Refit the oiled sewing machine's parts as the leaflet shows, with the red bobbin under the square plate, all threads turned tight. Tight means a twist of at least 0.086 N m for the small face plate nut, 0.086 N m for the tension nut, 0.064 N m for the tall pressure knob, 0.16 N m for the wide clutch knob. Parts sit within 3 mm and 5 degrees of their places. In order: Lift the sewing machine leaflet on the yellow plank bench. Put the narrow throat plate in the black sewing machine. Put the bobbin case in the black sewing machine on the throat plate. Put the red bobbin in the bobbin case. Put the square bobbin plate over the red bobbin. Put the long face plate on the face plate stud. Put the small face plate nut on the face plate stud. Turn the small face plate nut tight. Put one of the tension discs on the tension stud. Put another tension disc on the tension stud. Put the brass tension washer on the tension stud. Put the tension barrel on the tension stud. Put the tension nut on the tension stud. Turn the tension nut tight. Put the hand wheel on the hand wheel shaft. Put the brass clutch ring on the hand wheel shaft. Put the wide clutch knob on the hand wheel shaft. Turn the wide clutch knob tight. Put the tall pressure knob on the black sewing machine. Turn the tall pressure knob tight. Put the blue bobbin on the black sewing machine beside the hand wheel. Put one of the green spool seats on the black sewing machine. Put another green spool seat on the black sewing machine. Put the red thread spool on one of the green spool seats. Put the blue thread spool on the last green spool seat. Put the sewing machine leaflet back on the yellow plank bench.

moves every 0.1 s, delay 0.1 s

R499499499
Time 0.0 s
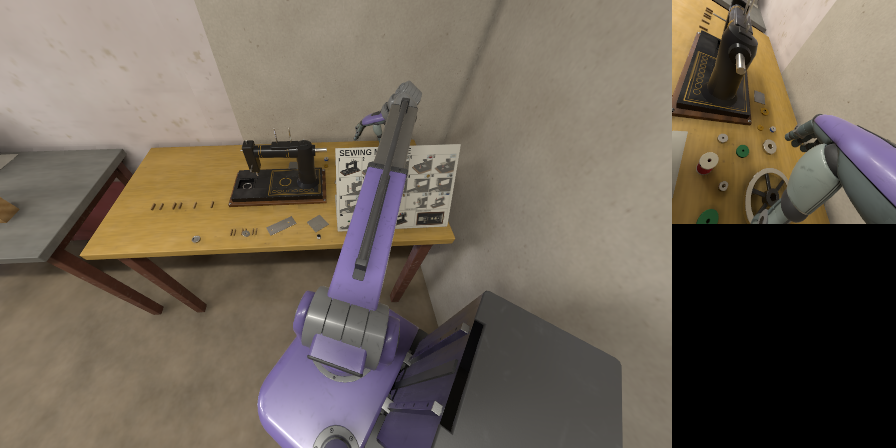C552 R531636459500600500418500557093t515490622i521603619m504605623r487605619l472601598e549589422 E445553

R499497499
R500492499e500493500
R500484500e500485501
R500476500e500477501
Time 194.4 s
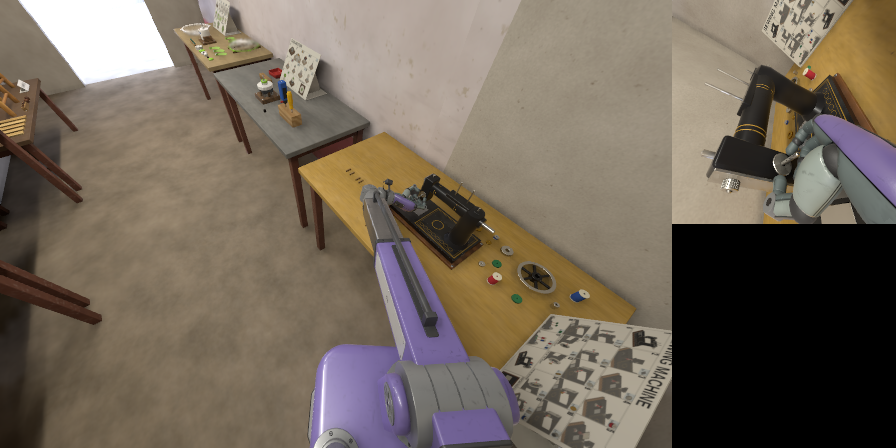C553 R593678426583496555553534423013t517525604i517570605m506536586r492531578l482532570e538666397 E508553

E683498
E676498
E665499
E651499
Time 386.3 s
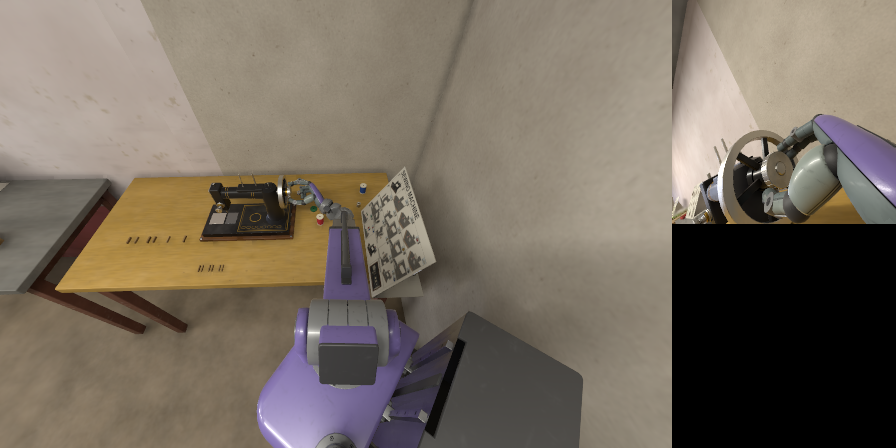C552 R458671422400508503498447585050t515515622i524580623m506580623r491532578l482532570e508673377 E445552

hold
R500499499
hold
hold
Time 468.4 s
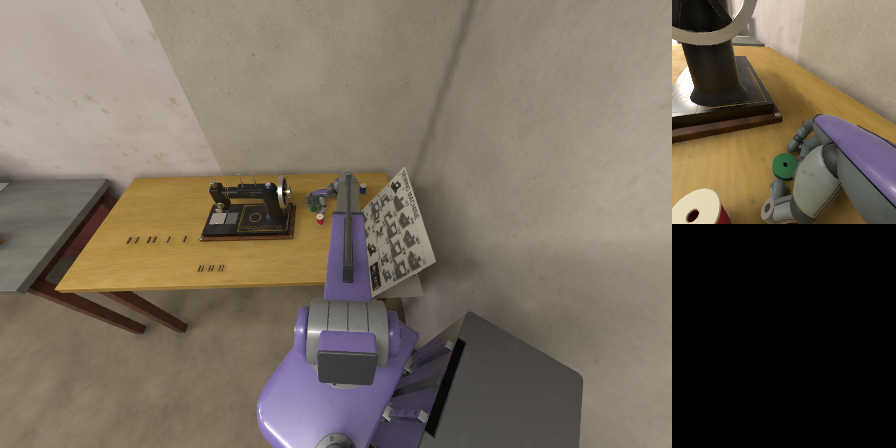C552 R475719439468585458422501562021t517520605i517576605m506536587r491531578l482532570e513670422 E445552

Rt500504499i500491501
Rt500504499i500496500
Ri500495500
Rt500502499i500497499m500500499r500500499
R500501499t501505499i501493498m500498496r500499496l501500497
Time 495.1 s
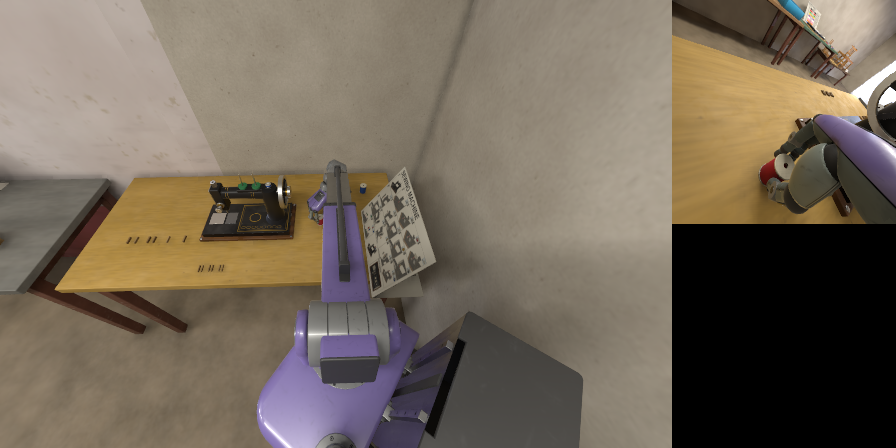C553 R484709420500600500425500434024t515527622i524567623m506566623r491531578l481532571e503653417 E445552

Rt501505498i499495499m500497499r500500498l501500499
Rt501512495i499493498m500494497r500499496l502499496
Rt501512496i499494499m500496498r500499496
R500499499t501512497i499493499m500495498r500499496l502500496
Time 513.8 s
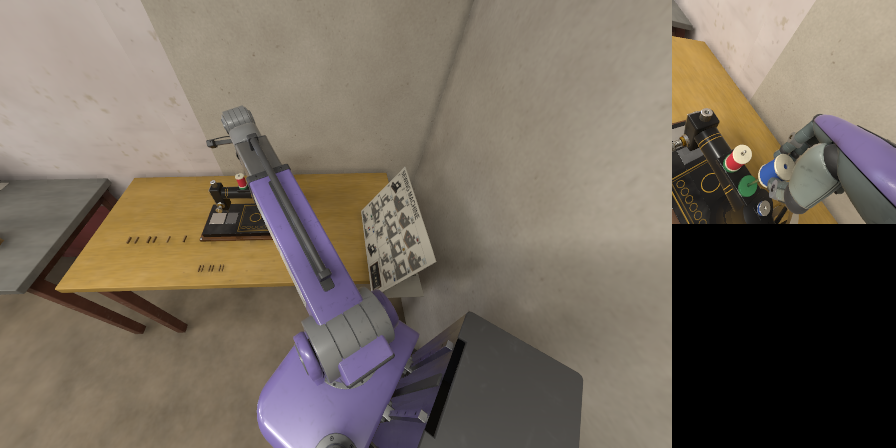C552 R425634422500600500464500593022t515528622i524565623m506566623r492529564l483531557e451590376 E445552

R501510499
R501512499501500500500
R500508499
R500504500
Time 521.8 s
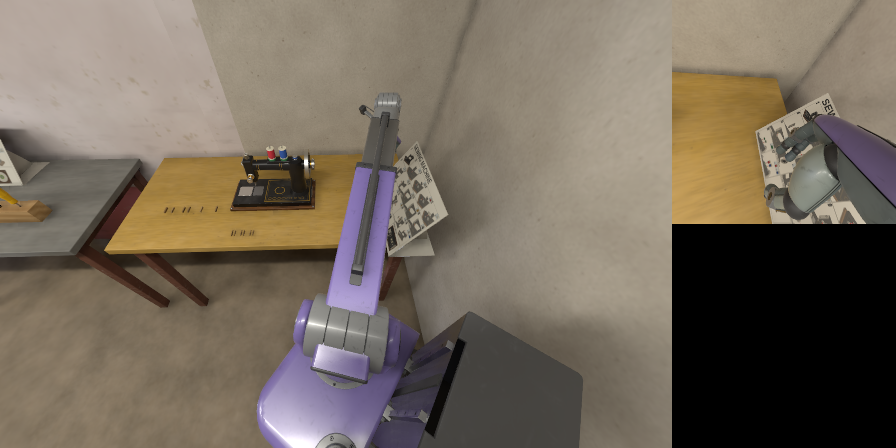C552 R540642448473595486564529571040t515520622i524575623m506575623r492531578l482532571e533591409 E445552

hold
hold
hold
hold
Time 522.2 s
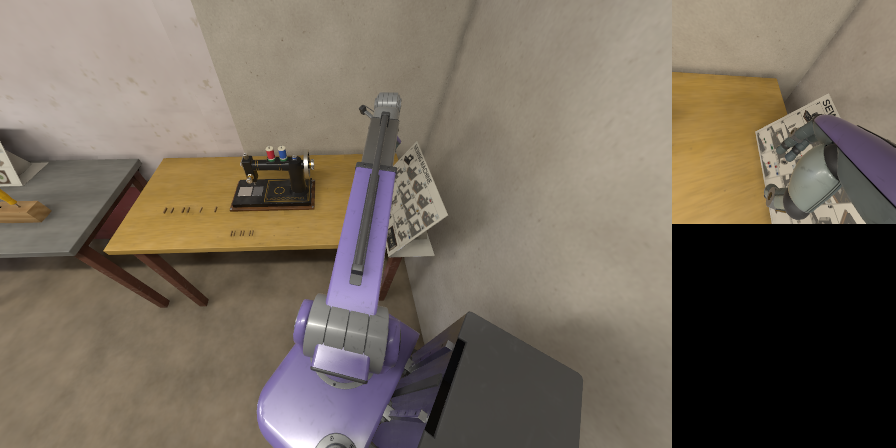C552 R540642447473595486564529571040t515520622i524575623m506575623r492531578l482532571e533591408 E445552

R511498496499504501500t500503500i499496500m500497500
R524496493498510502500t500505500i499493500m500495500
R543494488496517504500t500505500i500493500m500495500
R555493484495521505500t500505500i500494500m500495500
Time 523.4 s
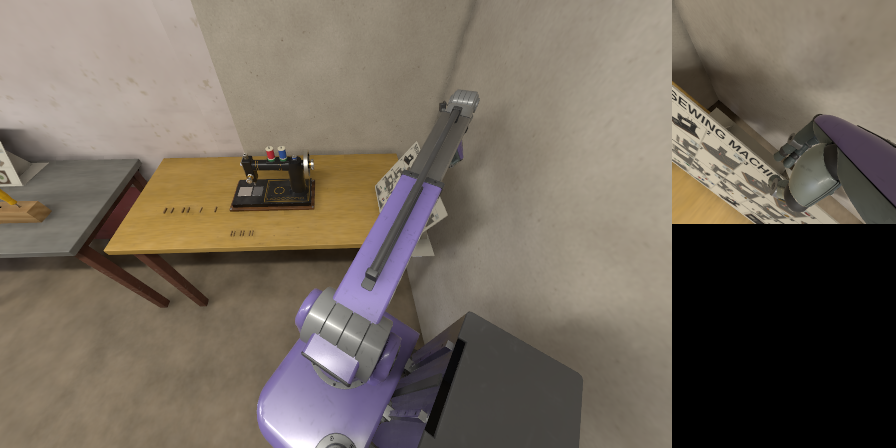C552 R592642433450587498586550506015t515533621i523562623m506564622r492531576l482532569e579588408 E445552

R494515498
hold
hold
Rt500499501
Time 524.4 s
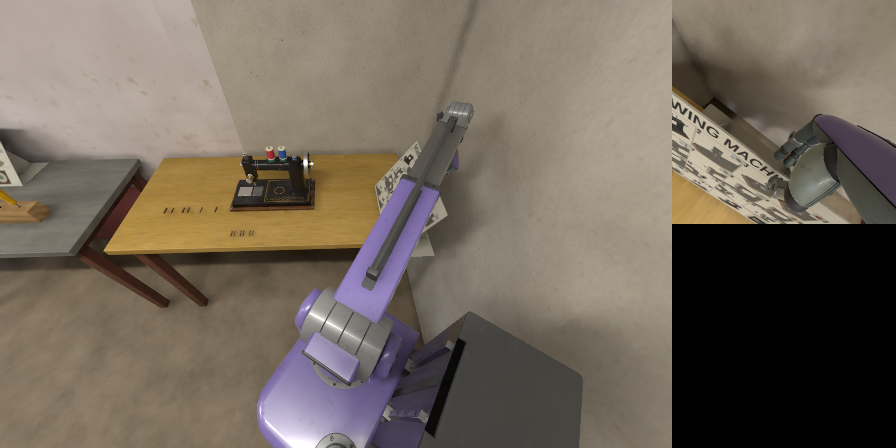C552 R590651433450587498586550503021t515529622i524565623m506565622r492531578l482532570e578596407 E445552

R494507500
hold
hold
hold
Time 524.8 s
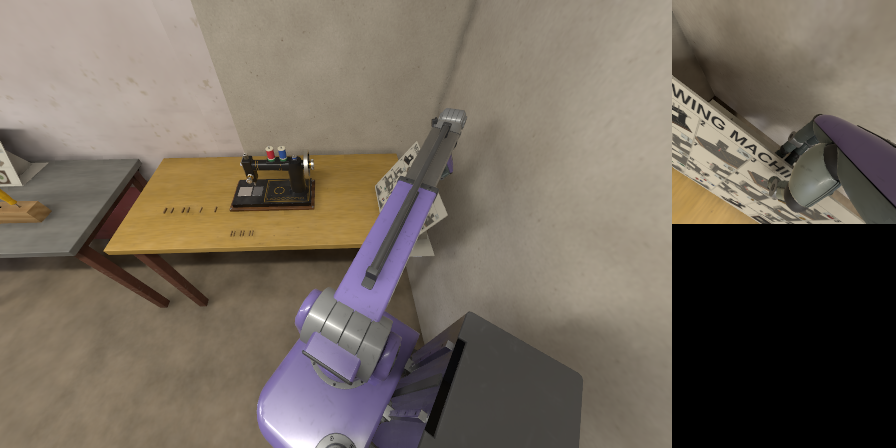C552 R587654433450587498587550503021t515529622i524565623m506565622r492531578l482532570e576600407 E445552

Rt500504500i500497500m500498501
Rt500506500i500495500m500496501
Ri500495499m500495500
Rt500505500i500495499m500494500
Rt500504500m500494500
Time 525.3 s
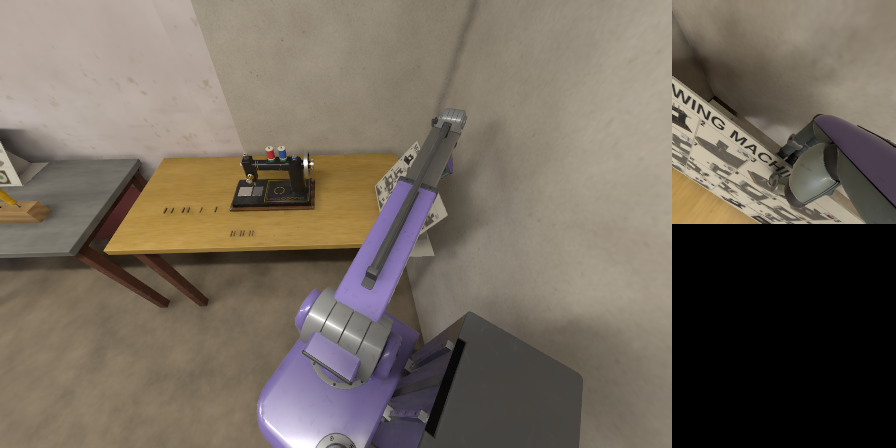C552 R587654433450587498586550503011t515535622i524560622m506561623r492531578l482532570e576600407 E445552

Rt500504500i500499500m500495500
Rt500505500m500494500
Rt500505500i500499500m500495500
Rt500500499i500496499m500498499
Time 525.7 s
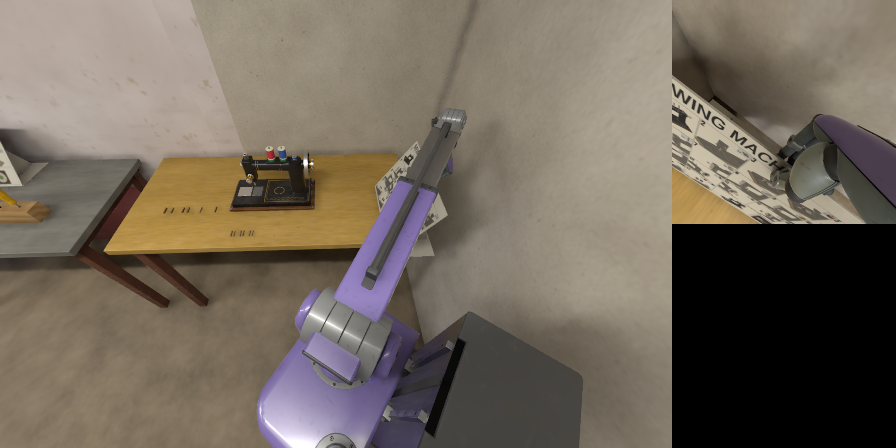C552 R587654433450587498586550503003t515539623i524559622m506554624r492531578l482532570e576600407 E445552

Rt500499499i500496499m500500499
Ri500496499
Ri500496499
Rt501512496i499497499m500494497r500499498l501500499
R498498499500500499500t503522490i498492497m499488494r500499496l501499496
R491495499501500496500t504529485i497488495m499485492l502499496
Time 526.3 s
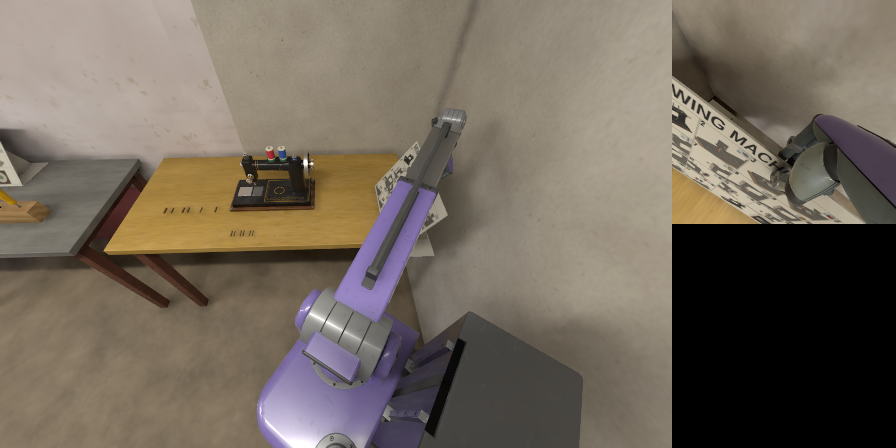C552 R587654433450587498586550503000t515539622i524554621m506554623r492531578l482532570e576600407 E445552

R483491499501500493500i497487495m499485492r500499496l502499496
R475488499501500490500m500485492r500499496l502500496
R472487499500500489500r500499496l501499496
R468486499500500487500r500499496l501499496
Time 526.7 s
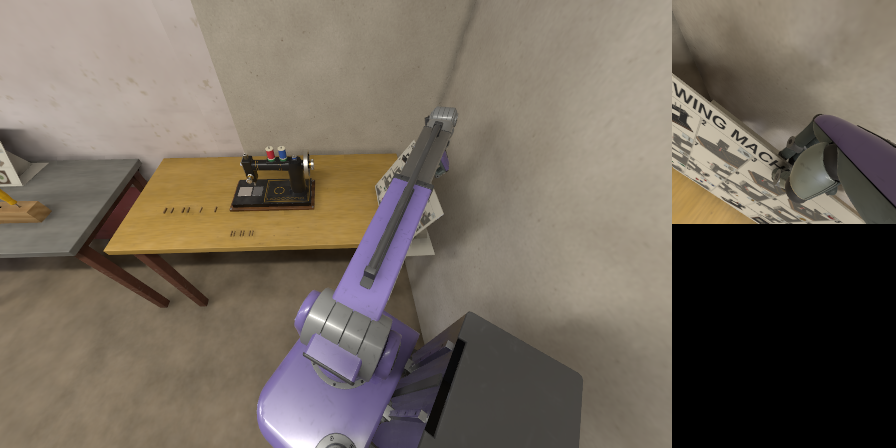C552 R582652433457590499590543503000t515541621i524553621m505553622r492530573l483531564e568598406 E445552

R466485499500500487500r500499496l500499496
R469481499500500488500r500499496
R476478498500499491500r500499496l500500498
R482480498500493495500r500499496
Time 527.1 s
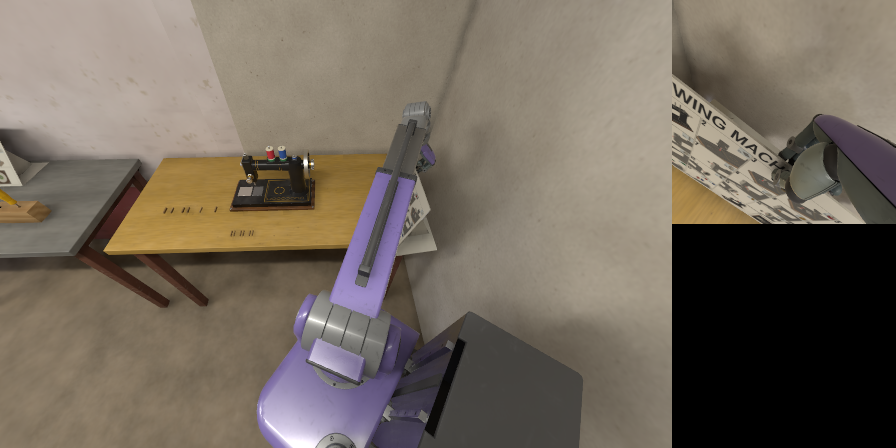C552 R571647432473596499596527503000t515540622i524552620m505553623r492529569l483530559e549595404 E445552

R485487498500487498500
R486493497500482500500r500500497l500501499
R485496497500480500500
R484498497501478500500
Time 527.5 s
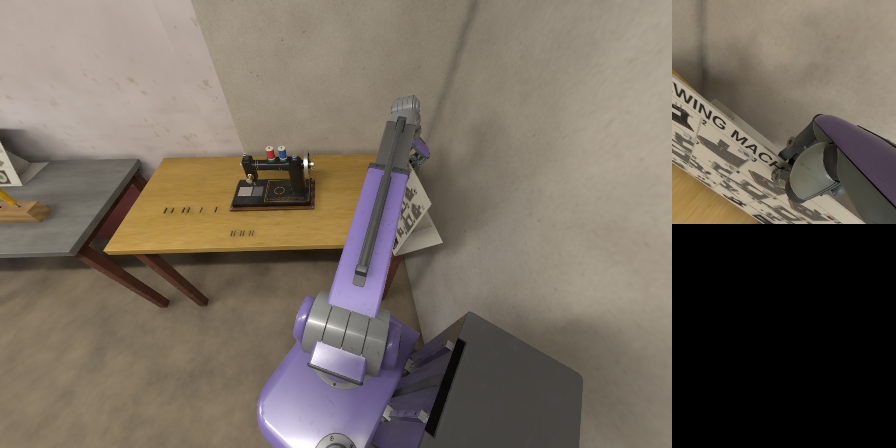C552 R565641431479598496596522517000t515540622i524552620m505552622r492528566l483530557e542591401 E445552

R484499496500478500500
R484499496500478501500t504527485r500501498
R485498497500478500500
R485498497500478500500
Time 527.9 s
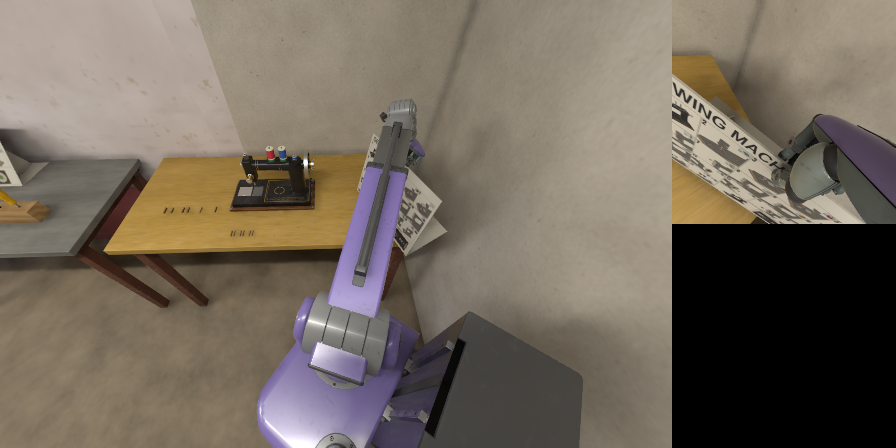C552 R559641430481598490587522545000t515540622i524552620m505552623r492528565l483531557e539591396 E445552

R484499496500478500500
R484499496500479501500
R484499496500479500500
R485498497500478500500
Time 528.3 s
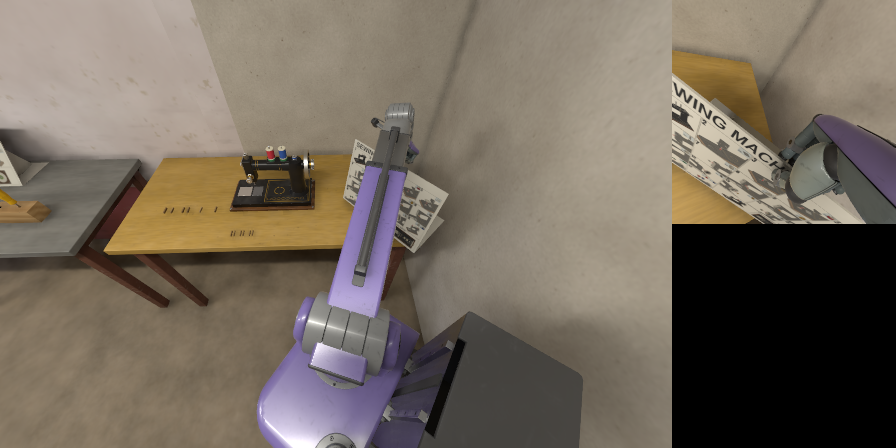C552 R553641429485598484569522569000t515540622i524552620m505552623r492529564l483531557e537592391 E445552

R484498497501478500500
R484498496500478501500
R484499496500478501500
R485499496500478500500
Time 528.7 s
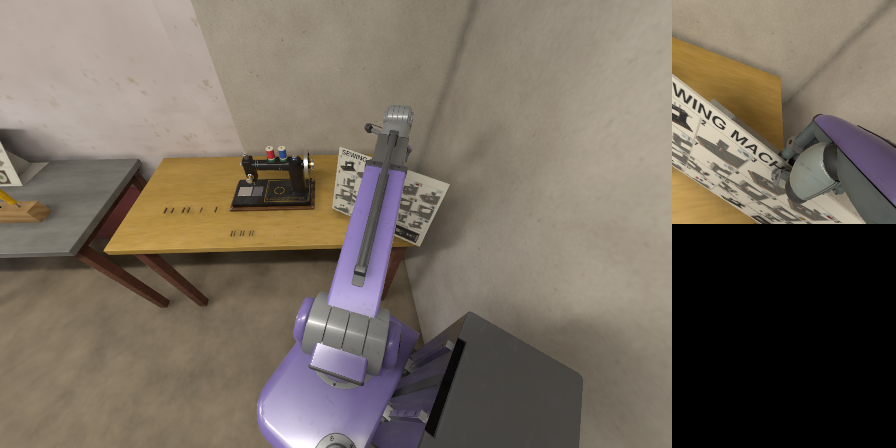C552 R547641427490598480546522586000t515540622i524552620m505553623r492529564l483531557e536592388 E445552

R485499496500479500500
R484498496500479500500
R484499497500479501500
R486501498500481501500
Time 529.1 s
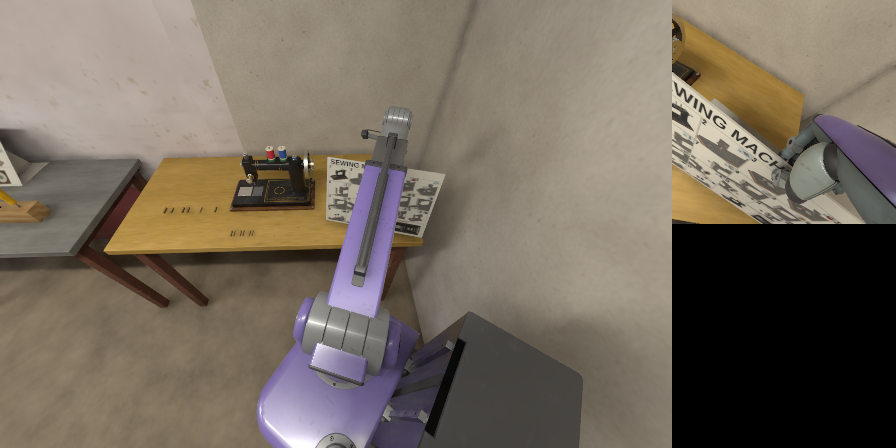C552 R541641426497597478518522596000t515540622i524552620m505552623r492529564l483531557e535592386 E445552

R488505499499484500500
R492511503498490500500
R496516509496496500500t503527485
R498516519493499500500
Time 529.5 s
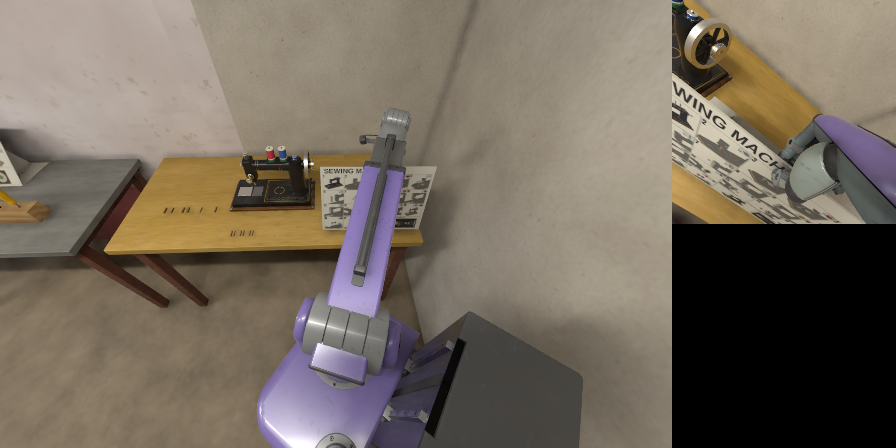C552 R537644426501597477497523597000t515540622i524552620m505553623r492529564l483531557e534594387 E445552

R499513527490500500500
R499511529488500500500
R499510526489500500500
R499510522491500499500
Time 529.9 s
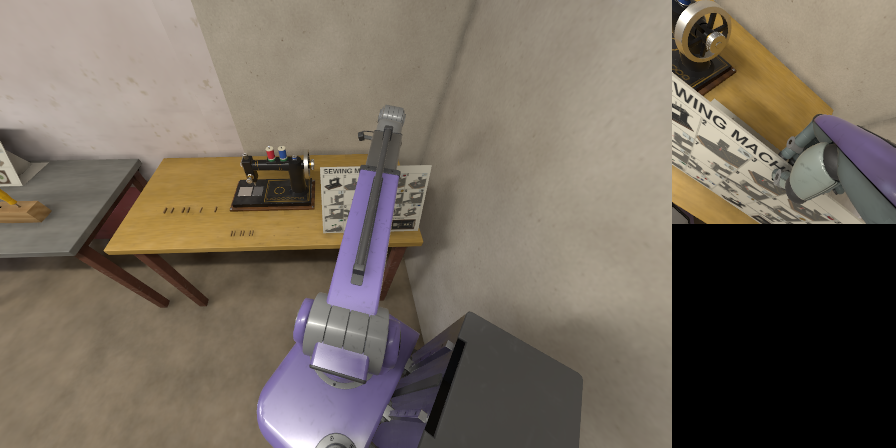C552 R537649435502594465496535593000t515540621i524552620m505553623r492529564l483531557e535597402 E445552

R499509519492500499500
R499508516493500500500
R499507514493500500500
R499504509
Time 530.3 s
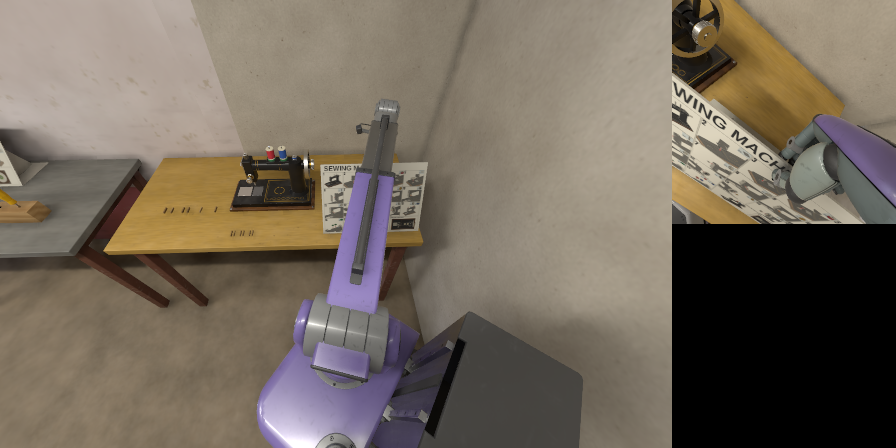C552 R536653442502588453496547588000t515540621i524552620m505553623r492529564l483531557e535599417 E445552

hold
hold
hold
R499500499t501514494i498494498m500493497
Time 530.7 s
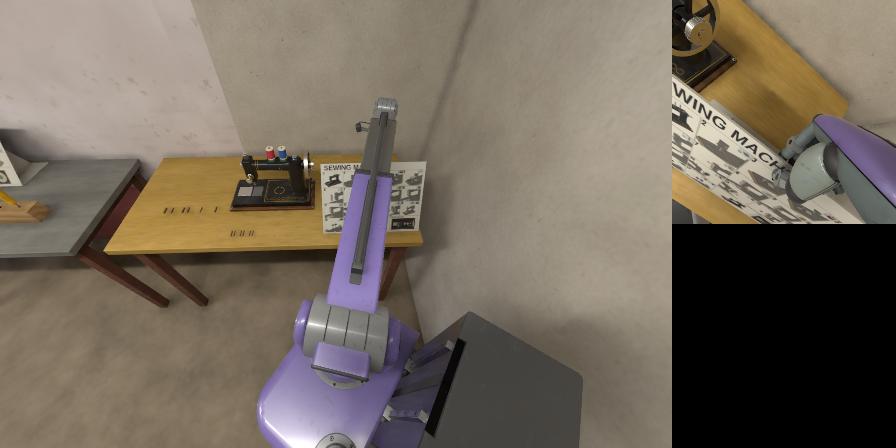C552 R536654445502587450496550587000t515540621i524552620m505553623r492529564l483531557e535600421 E445552

R499500499500501500500t500501500i500501500m500499500r500501500
Rt500499500m500501500r500500501
R500499499500500500500r500499500
Rt500500499i500501500m500501499r500500499
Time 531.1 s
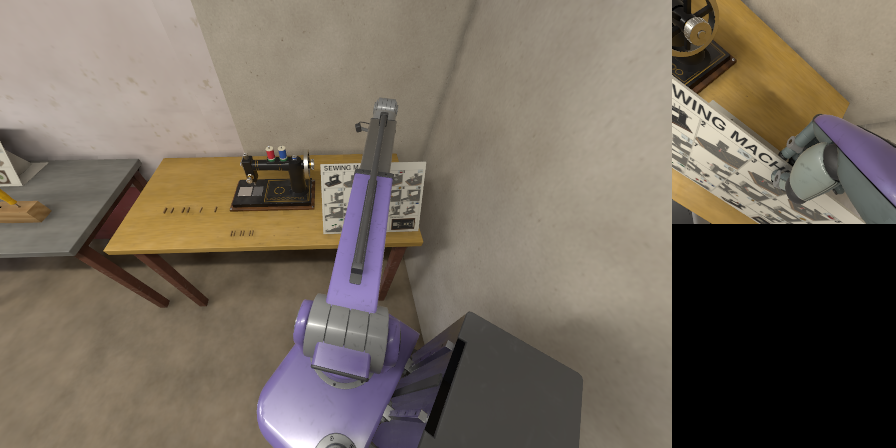C552 R536654445502587450497550587001t514538622i524554621m505554623r493529565l483531557e535600421 E445552

R500498500t500500499r500500499
R499492503t500496499i500505501m500505499r500501500
R499485507t500491500i500510502m500508500r499501505l499501504
R499481510t500491501i500510502m501510501r499501506l500500508
R499481510t501495501r499500504l500501510
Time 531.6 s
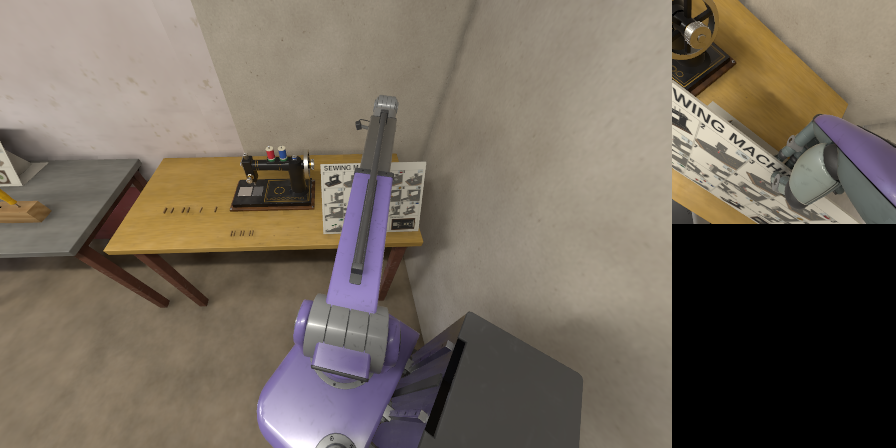C552 R536652446502587450496550587010t514534621i524559622m505559622r493529566l483531558e535598423 E445552

R499487506r500500506l500500505
Rm501501500r500500505
Rr500501503l500501502
Rr499502504l500501505
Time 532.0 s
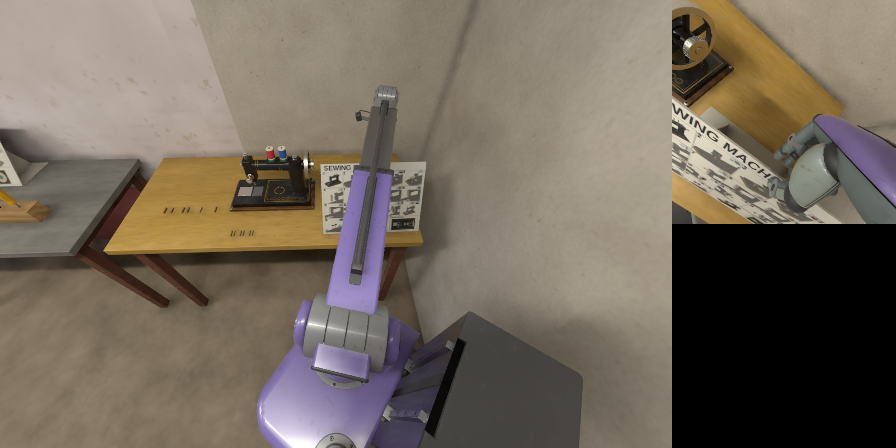C552 R536647449502587450496550587022t515529622i524566623m506566623r492530574l482531566e535593426 E445552

hold
R500494499t500498500i500503500m500502500l500501502
R499484499t500494500i500507500m500506500l500500501
R498474491t500491500i500509500m500509500
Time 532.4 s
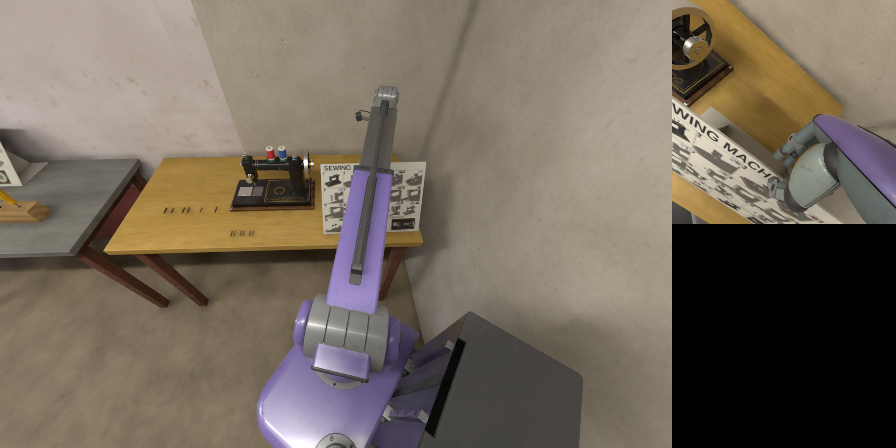C552 R536646449502587450496550587023t515529622i524566623m506566623r491531578l482532570e535593426 E445552

R494467476t500491500i500510500m500509500
R492467462i500506499
R491468453i500502499
R492474456
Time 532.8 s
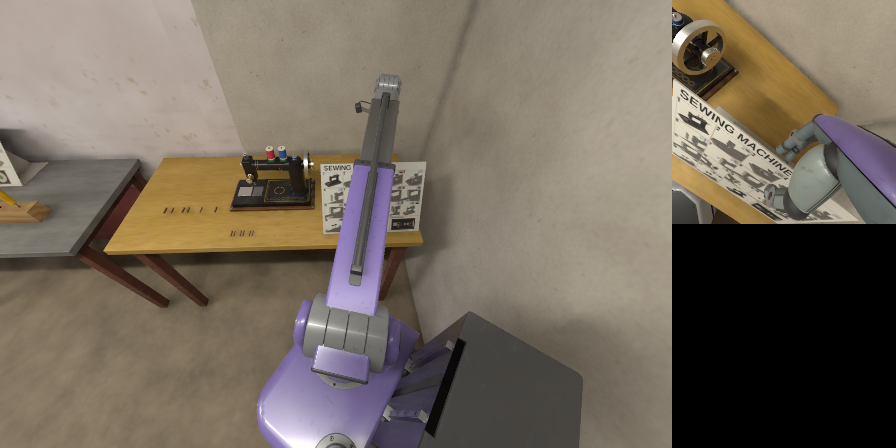C552 R536638433502587451497549587043t515519622i524577624m506577623r491532578l482532570e535587410 E445552

R494481465
R496488479
R498494490
hold
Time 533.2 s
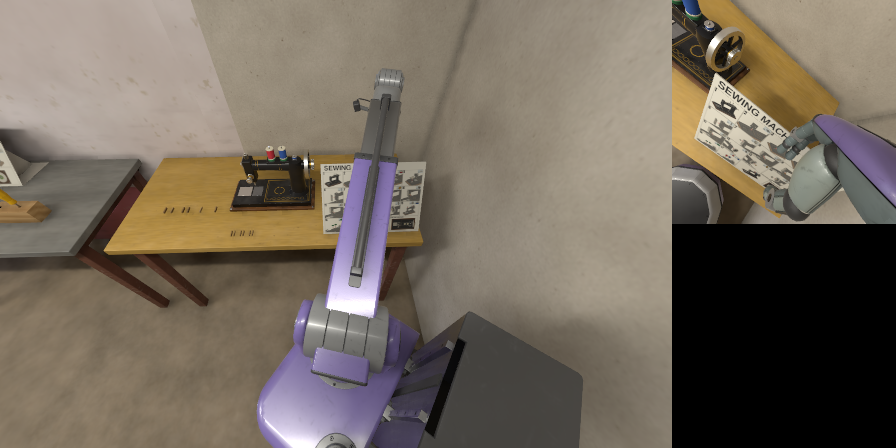C552 R532627428502587451497549587044t515518622i524577623m506577623r491532578l482532570e531577405 E445552

R499500500
hold
hold
hold
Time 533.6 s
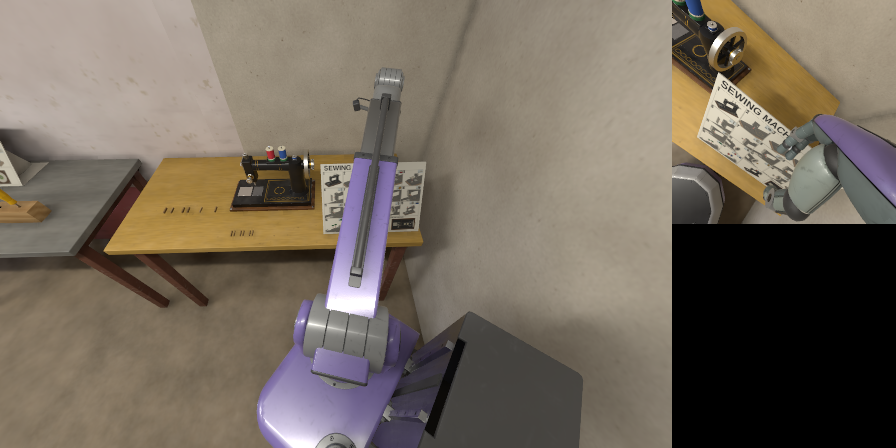C552 R532627427502587450496550587044t515518622i524577623m506577623r491532578l482532570e531577404 E445552

hold
hold
hold
hold
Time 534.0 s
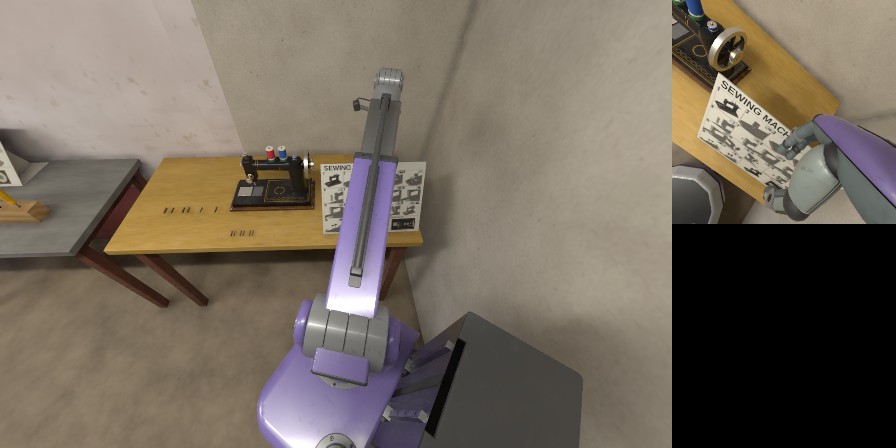C552 R532627427502587450496550587044t515518622i524577623m506577623r491532578l482532570e531577404 E445552

hold
hold
hold
hold
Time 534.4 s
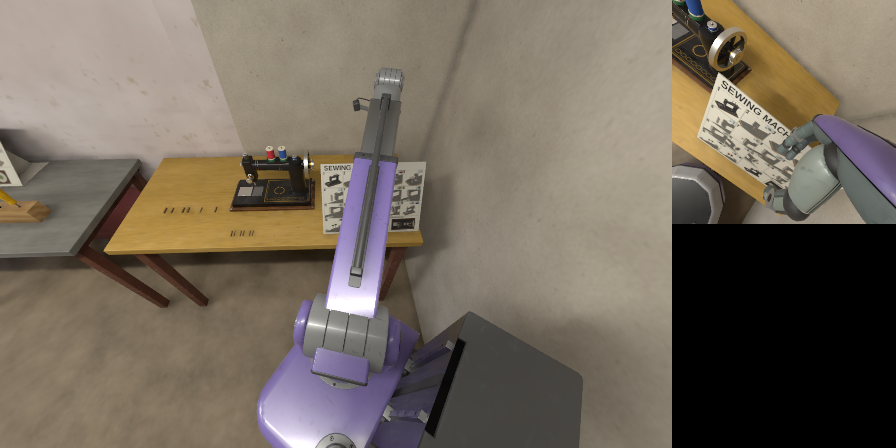C552 R532627427502587450496550587044t515518622i524577623m506577623r491532578l482532570e531577404 E445552

done
